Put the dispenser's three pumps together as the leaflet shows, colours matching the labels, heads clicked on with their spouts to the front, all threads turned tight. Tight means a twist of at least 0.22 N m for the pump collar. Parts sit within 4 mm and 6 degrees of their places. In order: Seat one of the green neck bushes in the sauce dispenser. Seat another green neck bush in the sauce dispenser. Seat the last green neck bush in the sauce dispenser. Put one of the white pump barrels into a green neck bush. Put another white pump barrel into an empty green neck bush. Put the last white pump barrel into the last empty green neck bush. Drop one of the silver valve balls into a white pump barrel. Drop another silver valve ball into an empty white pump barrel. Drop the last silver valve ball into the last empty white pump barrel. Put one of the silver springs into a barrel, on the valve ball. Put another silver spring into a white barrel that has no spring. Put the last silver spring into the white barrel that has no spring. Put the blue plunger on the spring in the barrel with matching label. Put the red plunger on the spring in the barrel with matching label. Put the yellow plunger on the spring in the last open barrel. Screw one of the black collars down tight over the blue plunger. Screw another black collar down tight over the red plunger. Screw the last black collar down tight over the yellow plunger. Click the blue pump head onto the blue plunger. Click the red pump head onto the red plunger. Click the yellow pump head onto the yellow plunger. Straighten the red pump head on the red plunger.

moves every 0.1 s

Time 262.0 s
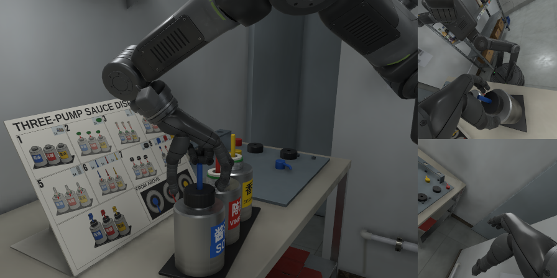C516 R656514611500600500418500557096t515488623i521606624m504606625r487607622l472604602e710478531 L495566408501600500402501479066t517496624i523415625m506415625r490460566l479461560e527481374

L501510500
L501507501e498506498
hold
L501500500
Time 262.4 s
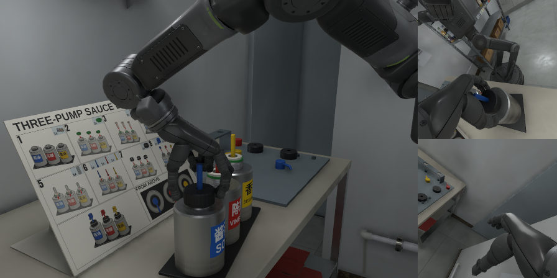C516 R656514611500600500418500557096t515488623i521606624m504606625r487607622l472604602e710478531 L495570408501600500402501479062t515492624i523415625m506415625r490460566l479461560e526483373

L501499500
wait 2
L501498501
L501497500500500501500
L501494500
L502491499
